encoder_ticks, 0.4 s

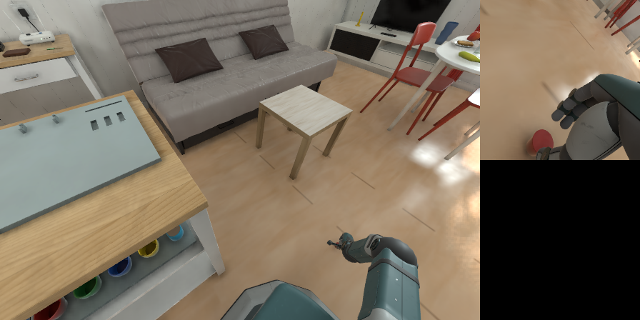R joints -4 98 68 -26 0, 629 54 56, 4 0 -100, 100 7 4, 38, tips 15 20 125, 21 74 125, 4 73 125. Torso joints 199. Base. Head 46 49. Camera -6 229 1148, 46 47 -75, 72 -70 0
2003,3168,2821,1754,2047,38,15,20,125,21,74,125,4,73,125,199,0,0,2048,2568,2603

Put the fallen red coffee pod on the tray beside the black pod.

2003,3231,2740,1773,2047,38,15,20,125,21,74,125,4,73,125,199,0,0,2048,2568,2603
